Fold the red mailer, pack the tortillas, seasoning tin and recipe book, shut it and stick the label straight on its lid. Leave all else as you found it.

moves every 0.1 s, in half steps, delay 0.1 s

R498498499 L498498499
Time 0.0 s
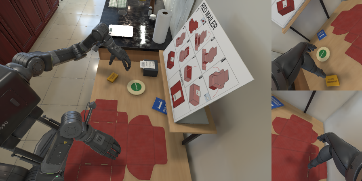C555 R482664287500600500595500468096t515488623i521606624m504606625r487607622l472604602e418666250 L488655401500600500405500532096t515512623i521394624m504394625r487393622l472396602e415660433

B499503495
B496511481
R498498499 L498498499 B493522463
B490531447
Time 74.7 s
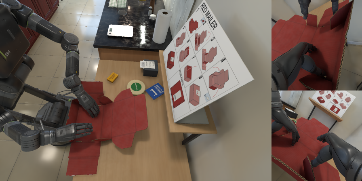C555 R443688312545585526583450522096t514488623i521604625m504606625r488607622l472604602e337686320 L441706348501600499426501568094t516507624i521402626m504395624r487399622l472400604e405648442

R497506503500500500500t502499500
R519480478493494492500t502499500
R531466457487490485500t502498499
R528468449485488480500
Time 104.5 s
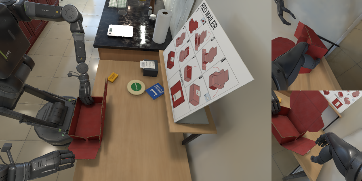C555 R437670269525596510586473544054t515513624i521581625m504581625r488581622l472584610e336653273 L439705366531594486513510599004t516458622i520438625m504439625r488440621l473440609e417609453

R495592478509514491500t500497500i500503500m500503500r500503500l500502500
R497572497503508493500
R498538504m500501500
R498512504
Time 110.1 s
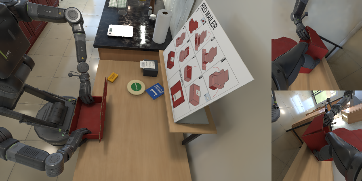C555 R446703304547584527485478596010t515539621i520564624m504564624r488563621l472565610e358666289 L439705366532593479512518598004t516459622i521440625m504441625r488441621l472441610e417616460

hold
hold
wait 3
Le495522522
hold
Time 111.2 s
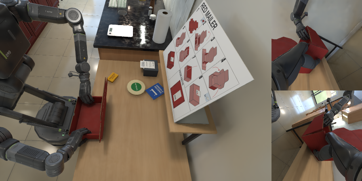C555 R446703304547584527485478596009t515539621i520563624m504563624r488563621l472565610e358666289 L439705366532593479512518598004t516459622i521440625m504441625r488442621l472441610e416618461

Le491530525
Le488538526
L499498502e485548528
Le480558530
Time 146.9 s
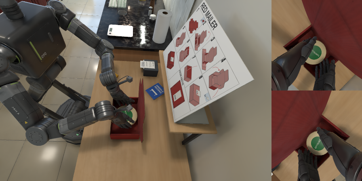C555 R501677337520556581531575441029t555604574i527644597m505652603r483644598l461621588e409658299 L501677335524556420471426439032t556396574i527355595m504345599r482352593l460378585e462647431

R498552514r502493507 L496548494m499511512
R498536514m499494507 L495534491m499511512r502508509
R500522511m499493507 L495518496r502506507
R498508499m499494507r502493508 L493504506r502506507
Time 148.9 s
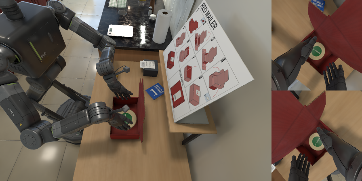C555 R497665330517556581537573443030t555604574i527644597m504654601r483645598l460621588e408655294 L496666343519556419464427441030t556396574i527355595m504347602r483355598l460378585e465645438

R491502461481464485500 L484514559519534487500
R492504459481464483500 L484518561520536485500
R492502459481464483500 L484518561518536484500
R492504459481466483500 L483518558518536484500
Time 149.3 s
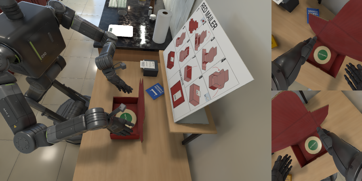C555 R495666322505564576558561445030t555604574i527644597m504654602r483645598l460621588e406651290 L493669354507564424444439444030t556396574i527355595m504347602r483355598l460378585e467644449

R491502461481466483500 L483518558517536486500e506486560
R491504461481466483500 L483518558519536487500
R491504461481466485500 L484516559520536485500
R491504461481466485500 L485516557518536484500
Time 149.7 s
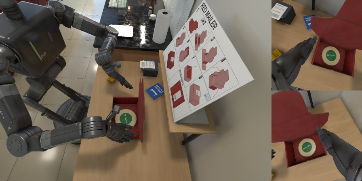C555 R493667314495573568576547455030t555604574i527644597m504653602r483645598l460621588e403649286 L489673365496573432426452453030t556396574i527355595m504347602r483355598l460378585e468642461

R491502461481466483500 L483516556518536484500
R490502463481466483500 L483518556517534486500
R489504462481466483500 L483518556517534486500
R489504462481466485500 L483518558520536485500
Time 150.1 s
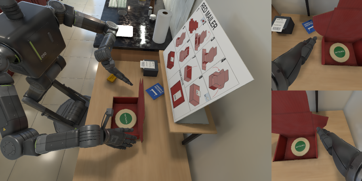C555 R492668306490581558588534467030t555604574i527644597m504653602r483645598l460621588e400647283 L486677375490581442413464465030t556396574i527355595m504347602r483355598l460378585e467640472

R489504460481466485500 L481516557520536485500e491480553
R490502463481466483500 L482516555518534484500e492476551
R489504460481466483500 L483518556517534486500
R489504462481466483500 L481520557519536487500
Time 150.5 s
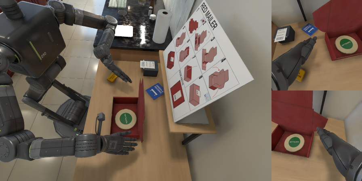C555 R490670297488590542597519488030t555604574i527644597m504653602r483645598l460621588e398645281 L482681388486590458403479486030t556396574i527355595m504347602r483355598l460378585e465637483

R489504462479466484500 L481518557520536485500
R489504462479464484500 L481518557518536484500
R489504462481464483500 L482518555517534486500
R489504462481466483500 L482518555517534486500
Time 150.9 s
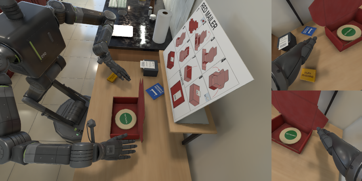C555 R488672288490596527599508510030t555604574i527644597m504653602r483645598l460621588e395644279 L479685399487596473401489508030t556396574i527355595m504347602r483355598l460378585e462633492

R487504461481466483500 L480518555518534484500
R487506461481466485500 L479518556518536484500
R488506459481464485500 L478520558520536485500
R489506462481466485500 L479520556519534487500e472480542
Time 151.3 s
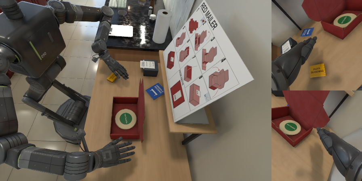C555 R486673280496599513595499532030t555604574i527644597m504653602r483645598l460621588e393643277 L475689410493599488405497531030t556396574i527355595m504347602r483355598l460378585e457631502

R489502466482470485500 L480516548517530488500e475480535
R490502474488476488500 L487512538511524490500e480482530
R494500484493486492500 L492508523507514494500
R496500494 L495504511
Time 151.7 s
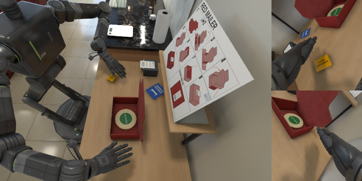C555 R485674273503600504587495549030t555604574i527644597m504653602r483645598l460621588e391642277 L472692419499600499412500547030t556396574i527355595m504347602r483355598l460378585e452627509

hold
L499498502500500500500
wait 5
R497496503 Lt501501501i500501501
Lt516514508i498508508m500504504r500501501
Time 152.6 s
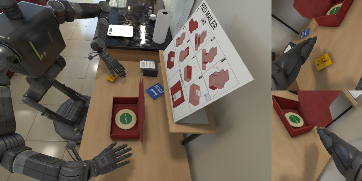C555 R485674272504600503586495551030t555604574i527644597m504653602r483645598l460621588e391642276 L472693420500600500413500549030t556396574i527355595m504347602r483355598l460378585e451626510

R497498501 Lt522542526i497517517m500517514r501506506l502502503
Lt507571542i495531524m500530518r503522517l504505507
Lt467589543i496531521m500532516r504526518l508511512
Lt445578526m500530510r504528516l510516514
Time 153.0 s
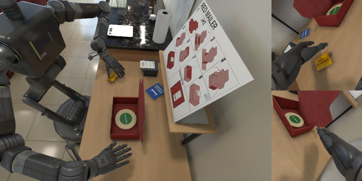C555 R485674272504600503586495551030t555604574i527644597m504653602r483645598l460621588e391642276 L472693420500600500413500549058t575446607i523377616m504370618r484369610l463380589e451626510

Lt452546510i499511505r502517508
Lt475525497m500510502r501511504
Lt487510497l501503502
Rt502499501i500499501l500499500 Ll501501501
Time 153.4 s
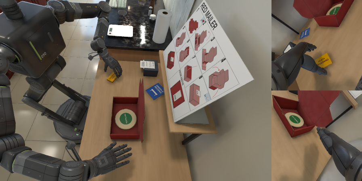C555 R485674272504600503586495551030t555604574i527644597m504653602r483645598l460621588e391642276 L472693420500600500413500549096t521508624i521394624m504393625r487392621l471395602e451626510

Rt516486508i499492508m500495504r500499501 Ll501501501
Rt523458526i497484515m500486512r501492508l501501499 Ll501500500
Rt506429542i495470523m500472519r503479517l504497503
Rt467410543i496470519m500463518r504476518l508491509
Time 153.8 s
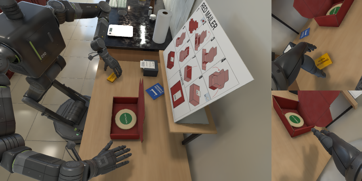C555 R485674272504600503586495551043t575581589i525633608m504644610r483640602l461619591e391642276 L472693420500600500413500549096t515512623i521394624m504393625r487393621l472396603e451626510

Rt444422526r503479513l509487511
Rt452454510i499490505m499483505r502481508l507491507
Rt475476497m499491501r501487505l503495504
Rt492489497r501492503l501498502
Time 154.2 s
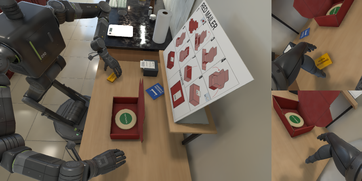C555 R485674272504600503586495551096t524495625i521607624m504610625r487612620l471606601e391642276 L472693420500600500413500549096t515512623i521394624m504393625r487393621l472397603e451626510

Rt493494498m500497500l501499501
hold
Rt496502501i500498501m500497500r500497500l501499501 L499504502t500498501i500502501m500502500r500503500l499500500
L497522501
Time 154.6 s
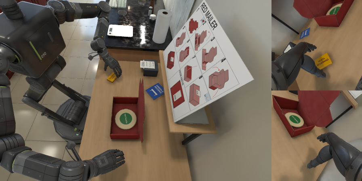C555 R485674272504600503586495551096t517487623i521606624m504606625r488607622l472604602e391642276 L472693420500600500413500549096t515512623i521394624m504393625r487393621l472397603e451626510

Rt499505501i500495501m500496500r500496500l500497502 L497538503t500496501i500504501m500504500r500504500l500501501
Ri500494501m500499500r500497500 L495548502t500493502i500501500m500501500r500503500
Ri500498500m500499500r500500499l500501500 L497546503t500497500i500501500m500501500r500501500l500501501
Rt500502501i500499500r500496500l500498501 L497540501t500498500i500501500m500501500r500503500
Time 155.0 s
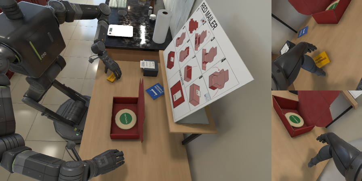C555 R485674272504600503586495551095t515492624i521600626m504603625r488603622l472601604e391642276 L471701420500600500413500549095t515507625i521398625m504397625r488398621l472399604e451630509

Rt500508502i500497501m500497500 L499530502t500494501i500505501m500503500
Rt500502500i500498500m500496500l500498501 L499516502t499500500i500503500m500504500
Rt500503501i500497501m500498501 Li500501500
Rt500496499i500501499m500499500
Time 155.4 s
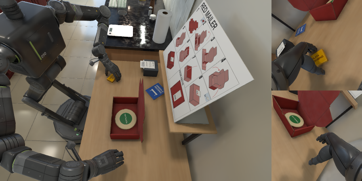C555 R485674272504600503586495551087t515497625i521597626m504600625r488599622l472598606e391642276 L471706420500600500413500549088t515504625i521402626m504400625r488400621l472402605e450633509

Rt500498500i500501500r500497500l500499500 Lt500497499i500504500m500504500r500505500l500504502
Rt500504501i500499500m500498500 Lt500496500i500505500m500505500l500505502
Rt500502500i500498500m500497500 Lt500496500i500505500m500505500r500505500
Rt500501499 Lt500495500i500504500m500505500r500506500l500503501
Rt500499499 Li500505500m500505500l500505502
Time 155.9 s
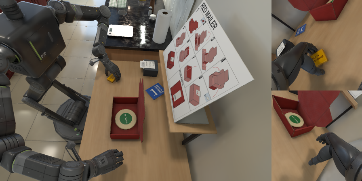C555 R485674272504600503586495551085t515498626i521597626m504598626r488597622l473594607e391642276 L471706420500600500413500549082t515502624i521406625m504405625r488405621l472406607e450633509

Rt500499500 Lt500496500i500505500m500505500r500506500l500510502
Rt500508501i500495500m500497500 Lt500496500i500505500m500505500r500505500l500508501
Rt500499500i500501500m501500500 L500498500500502500500t500496500i500505500m500505500r500505500
Rt500506500i500498500m500499500 Lt500496500i500505500m500505500r500505500l500503499
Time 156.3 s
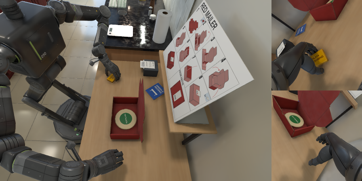C555 R485674272504600503586495551083t515498625i521595626m504596625r488597622l473593608e391642276 L471706420500600500413500549071t515497624i521412625m504411625r488412621l472416610e450633509

Rt500497499i500503500m500501500 Lt500496500i500505500m500505500r500505500l500505500
Ri500501500 Lt500496500i500505500m500505500r500505500l500505500
Lt500496500i500505500m500505500r500505500l500506500
Lt500496500i500505500m500505500r500505500l500505500
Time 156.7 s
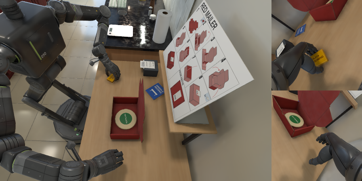C555 R485674272504600503586495551081t515500625i521596626m504596625r488597622l473593608e391642276 L472706420500600500413500550060t515492624i521418625m504417625r488418621l472421609e450633509

Lt500496500i500505500m500505500r500505500l500506500
Lt500495500i500505500m500505500r500505500l500506500
Lt500500499i500499500m500505500r499500500l500505500
Lt500494500i500502500m499500500r500501500l500498500
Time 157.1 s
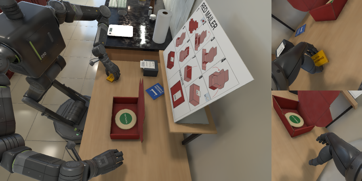C555 R485674272504600503586495551083t515498625i521596626m504596625r488597622l473593608e391642276 L472706420500600500413500550053t515490625i521422626m504422625r488423621l472428609e450633509

Lt500487499i500505499m500501499
Lt501480498i500510499m500502499r500502500
Lm500504499
Lt500481497i500511498m500506499r500503500l500501500
Lt500482498
